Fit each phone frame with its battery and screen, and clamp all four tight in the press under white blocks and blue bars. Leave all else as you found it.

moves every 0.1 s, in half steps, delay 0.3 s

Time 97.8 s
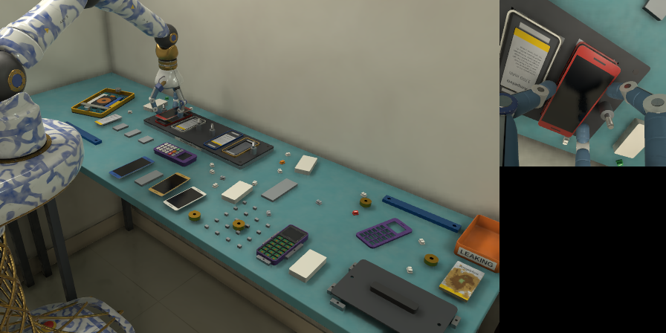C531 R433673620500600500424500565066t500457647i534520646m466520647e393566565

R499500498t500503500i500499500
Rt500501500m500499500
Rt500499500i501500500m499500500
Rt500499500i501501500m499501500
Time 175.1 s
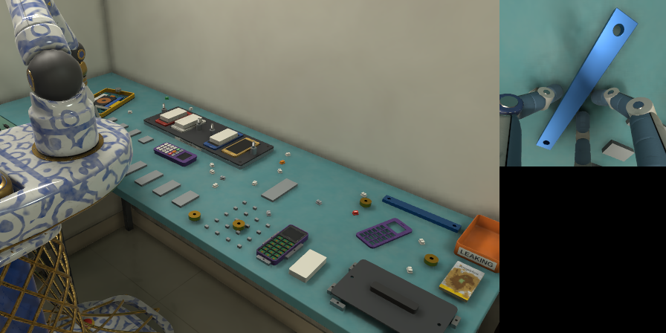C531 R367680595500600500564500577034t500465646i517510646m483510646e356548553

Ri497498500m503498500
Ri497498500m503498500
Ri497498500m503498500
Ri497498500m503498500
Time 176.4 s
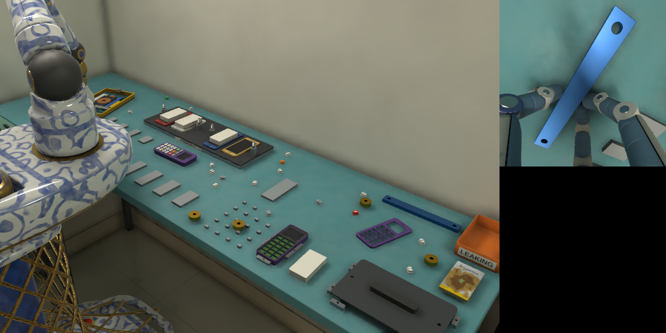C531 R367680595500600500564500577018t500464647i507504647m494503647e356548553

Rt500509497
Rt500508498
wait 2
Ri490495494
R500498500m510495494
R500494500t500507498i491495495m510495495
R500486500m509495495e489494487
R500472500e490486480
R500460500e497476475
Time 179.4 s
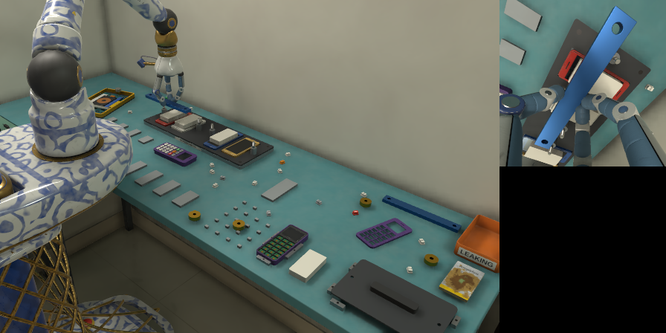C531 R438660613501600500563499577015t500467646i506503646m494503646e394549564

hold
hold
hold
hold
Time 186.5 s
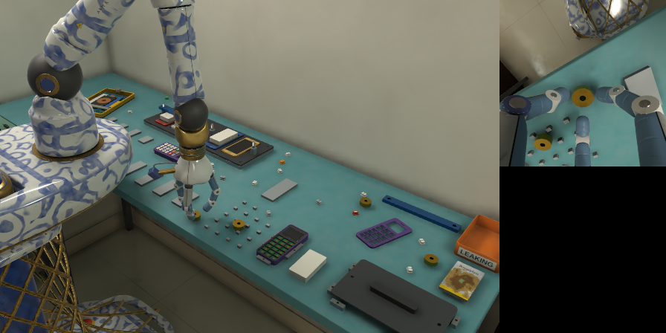C531 R468675484499600501518500598038t500473646i523513646m476514646e450534496

R500508500
R500514500
R499516498
R500514500
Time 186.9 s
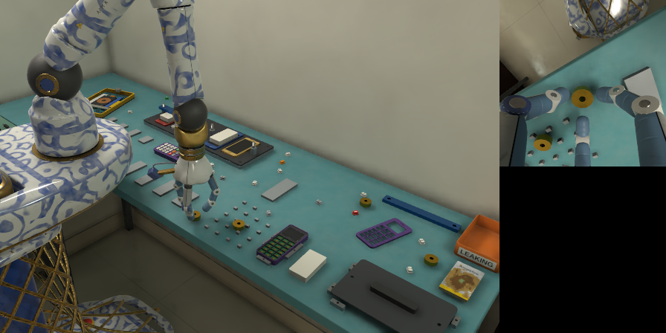C531 R468675484499600501518500598038t500473646i523513646m476514646e450534496

R500510500498500501500
R500506500
R500504500
hold
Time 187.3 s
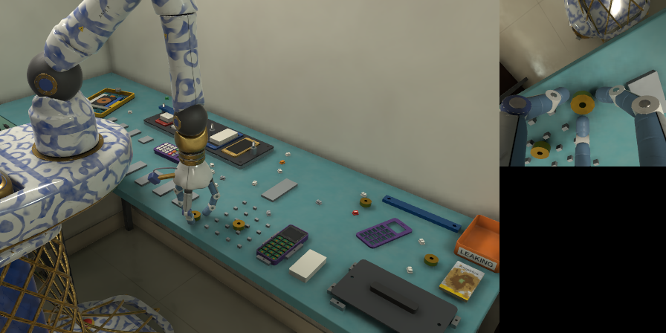C531 R468679484499600500518500598038t500473646i523513646m476514646e453537493

hold
Rt500502500i498499500m502499500
Rt500504500i496498500m504498500
Rt500504500
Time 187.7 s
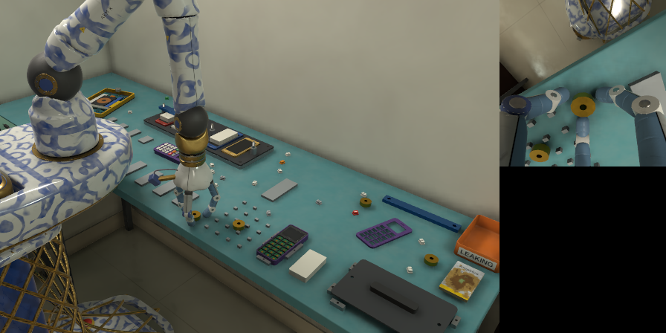C531 R468679484499600500518500598038t500473646i523513646m476514646e454537493

Rt500504500i496498500m504498500
Rt500504500i496498500m504498500
Rt500504500i496498500m504498500
Rt500499500i501500500m502499500
Rt500503499i495497498m504497498
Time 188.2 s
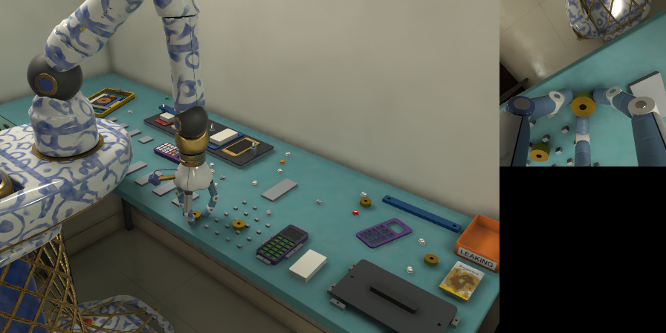C531 R468679484499600500518500598028t500478646i519511647m481511646e454537493

Rt500507496i490494495m509495495
Rt500508497m508495496
Ri492495496
Rt500506498
hold
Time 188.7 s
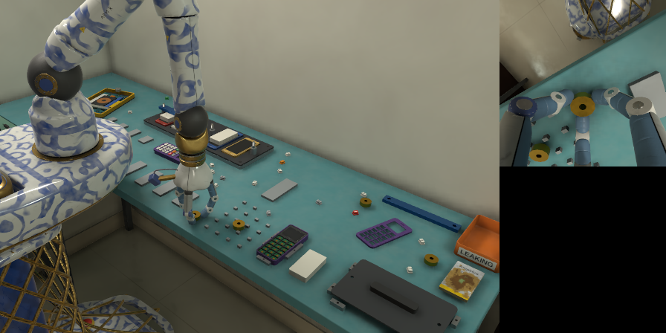C531 R468679484499600500518500598025t500480646i518510646m482510646e454537493

hold
Rt500505498i493496497m506497497
R500498500i494497497
R500492500i495497498m505498498
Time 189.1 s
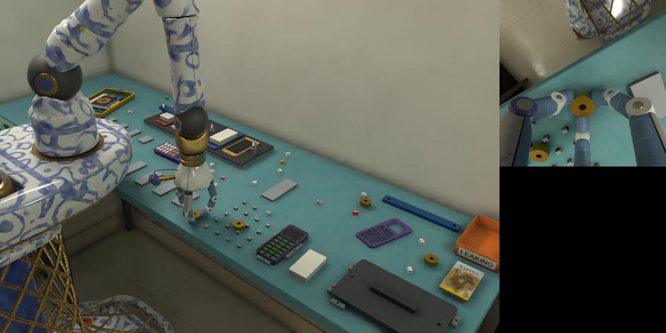C531 R468679484499600500518500598025t500479646i518510646m482510646e454537493

R500484500t500504498
R500472500
R499458503500496500500
R502436514500480500500e445458551
R505420533500462500500e427452562
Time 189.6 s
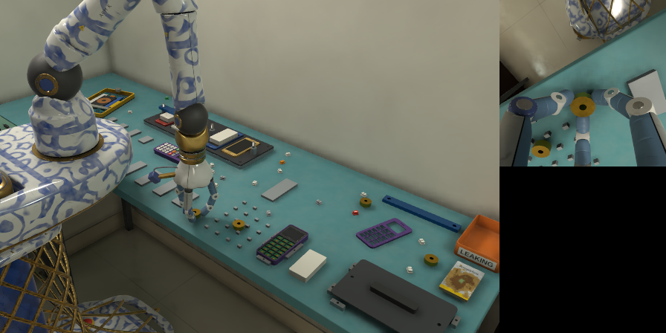C531 R468677484499600500518500598025t500479646i518510646m482510646e452536495

R507428565500452500500t500505498i493496497m506497497
R508448590498448501500
R503474603498444501500
R495492609501444502500m506497498
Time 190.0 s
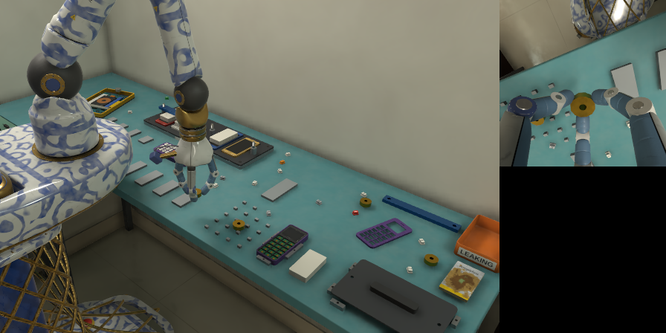C531 R469662491500600500494500600025t500479646i518510646m482510646e437525507

R485498612503446501500
R478500611502446499500
R469500606500446500500
R462498605500444500500
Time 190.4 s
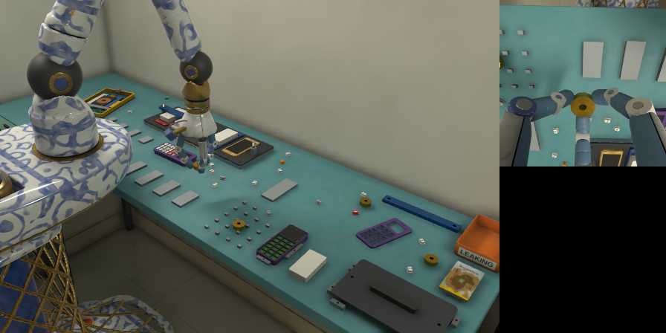C531 R468658514499600499455500589025t500480646i518510646m482510646e430524516

R451498601503444501500
R444498596503446501500
R440500591503446501500e465500533
R435500591500446500500e465502534
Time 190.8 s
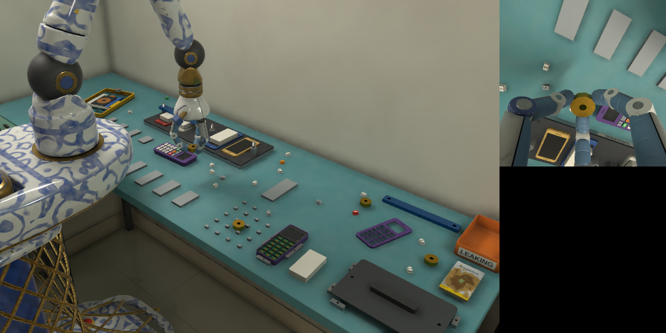C531 R460658536500600499423501564025t500480646i518510646m482510646e424524524

R444500596500446500500e472506534
R457498600503446501500e482512535
R464498606501444502500
R467498607501446502500
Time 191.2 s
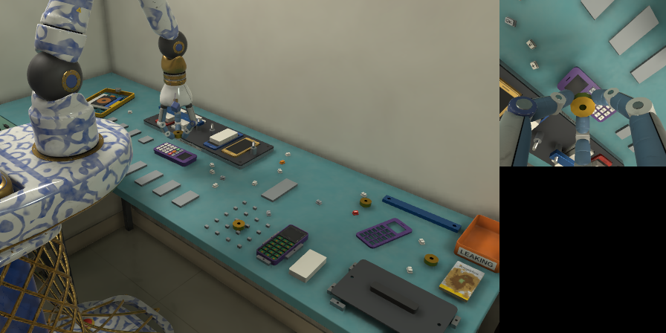C531 R447658556500600498404501529025t500480646i518510646m482510646e417524531

R469500606503446501500
R470500608503444501500
R470500608502446499500
R469498606502446499500
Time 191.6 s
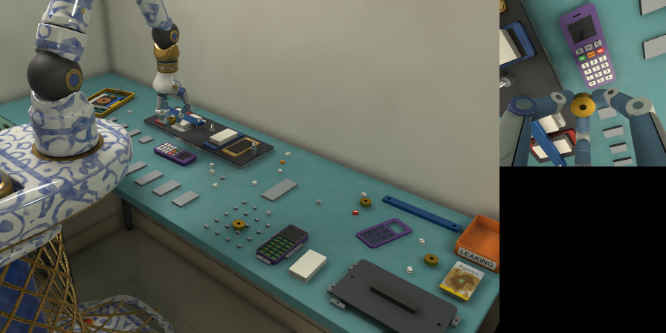C531 R440658579500600499401500489025t500480646i518510646m482510646e415529540

R469498606502446499500
R469500606503446501500
R470506608503446501500e497548550
R471512601502448499500i494495497
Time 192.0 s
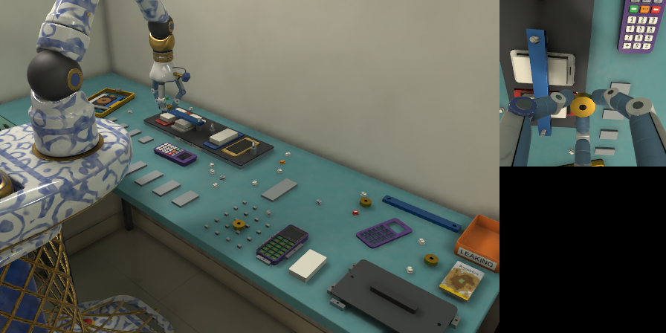C531 R433658601501600499413500450025t500480646i518510646m482510646e414536550

R475522583502454499500
R485528556502464499500
R493520528503480501500
hold
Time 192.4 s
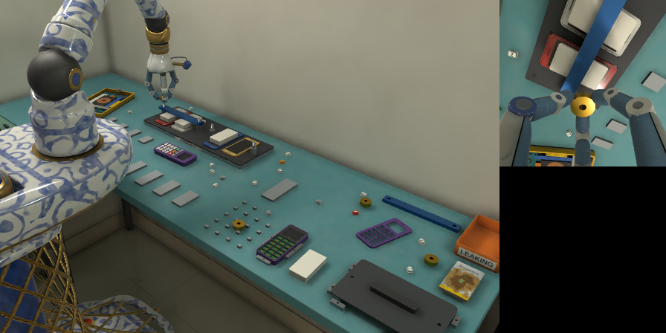C531 R426661622501600499438500421025t500479646i518510646m482510646e414547560

R500500500
hold
Rt500506498i492495496m507495497
R502504499t500508497i490494495m509494496
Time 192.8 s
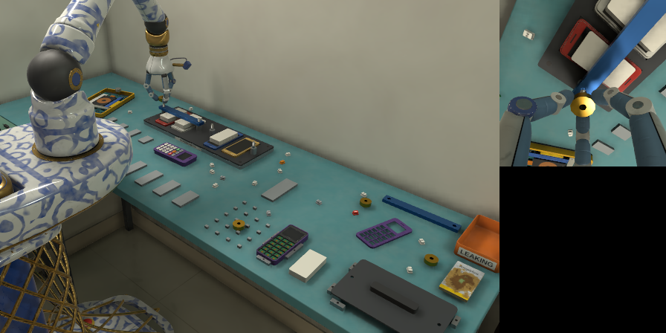C531 R425664626500600500445500416025t500479646i518510646m482510646e415550563

R504510500498502501500
R504510500i490494495m510495495
R503508501
R500506500
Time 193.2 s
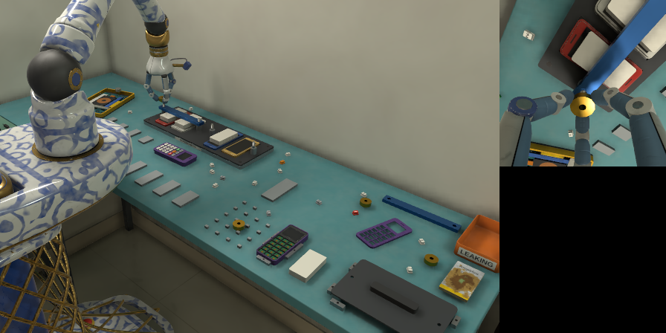C531 R426665626500600499445500417024t500480646i518510646m482510646e415551563

R500506500
R500506500
R500504500500504500500
R500502500500528500500
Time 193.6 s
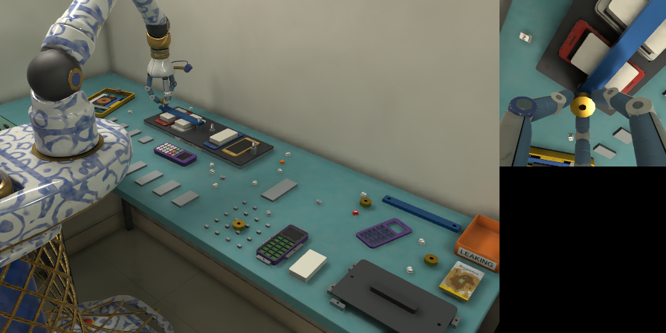C531 R426666626500600499445499417024t500480646i518510646m483510646e416552564

R500500500500558500500
R500500500500586500500
R500500500500604500500
R500500500500614500500i489494495m509493496e460500508
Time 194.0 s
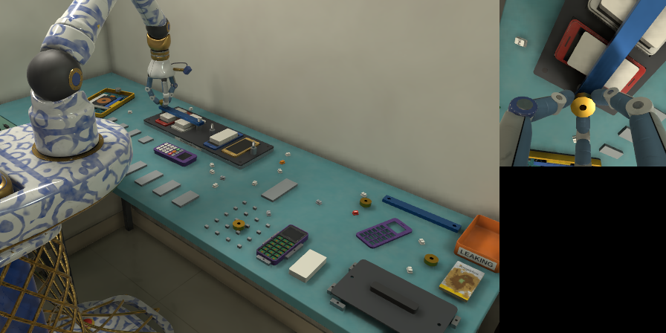C531 R426667626500600499433499425024t500480646i518510646m483511646e415553564

R500500500500616500500
R500500500499616498500
R500500500499618498500
R500500500500616500500
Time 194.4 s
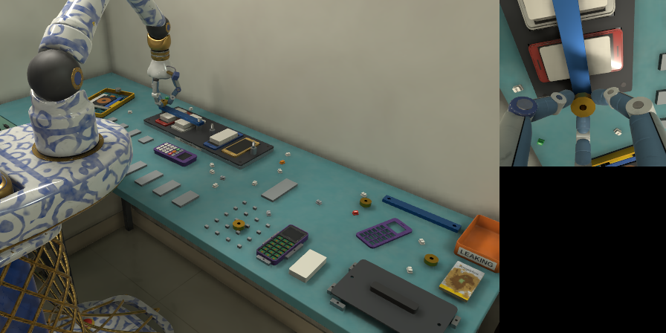C531 R426667626500600499400500503024t500480646i518510646m483510646e407553566

R500500500500616500500
R499500498500616500500e462510509
R499500498500616500500
R500500500499616498500
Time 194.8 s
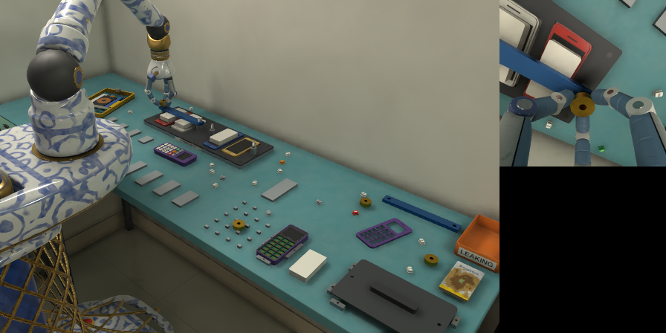C531 R426667626500600499437500577024t500480646i518510646m483510646e400554568

R502500499499616498500
R499500498500618500500
R499500498502616499500e463516507
R499500498499616498500
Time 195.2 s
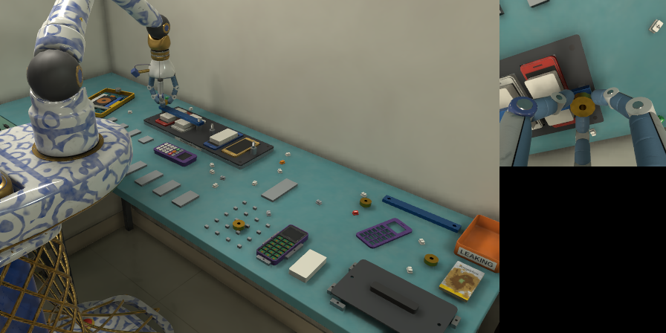C531 R426667626500600499517501599024t500480646i518510646m482510646e393557570

R499500498499616498500
R499500498500616500500
R501500497500616500500
R499500498499616498500e469524506
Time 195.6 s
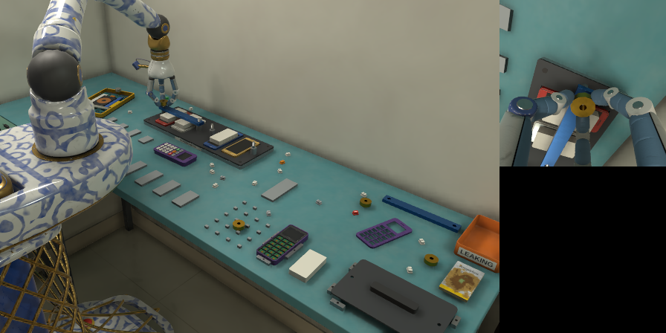C531 R426667626500600499579501561024t500480646i518510646m482510646e388560571

R499500498499616498500
R499500498501616497500
R501500497502618499500
R501500497500616500500e478524506
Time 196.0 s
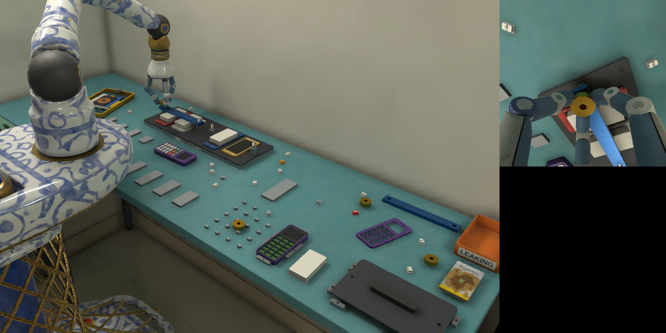C531 R426667626500600499596500470024t500480646i518510646m483510646e381565572

R499500498500614500500
R500500500499596498500
R500500500499574498500
R502500499500544500500
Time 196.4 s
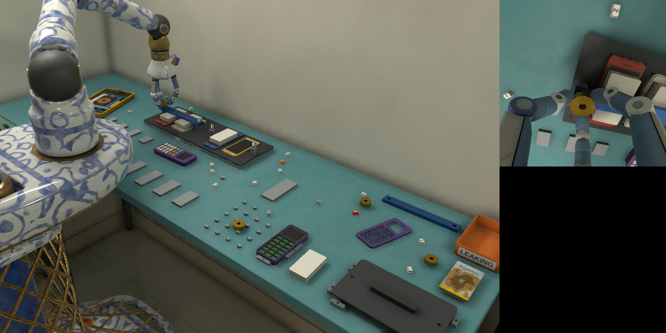C531 R426667626500600499550500413024t500479646i518509646m483510646e377568573

R501500497500516500500
hold
hold
R500498500500504500500t500504499i494498498m504497498
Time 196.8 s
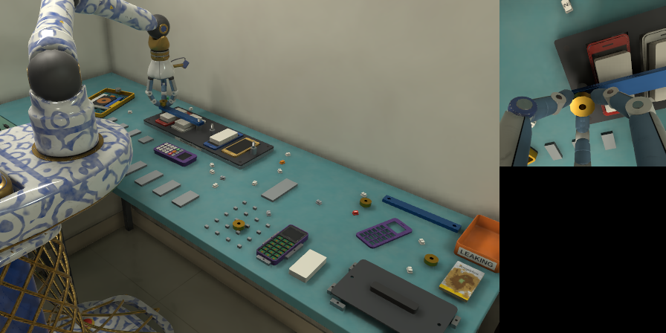C531 R426667626500600500506500400024t500479646i518509646m483510646e375571573

R500496500500502500500t500501500i500500501m501500500
R500496500500472500500t500499500i501500500m499500500e500500500
R500496500500436500500t500499500i501501500m499501500
R500498500498408501500t500498499i502501499m499501499
R501498497498390501500t500497499i502501499m498502499
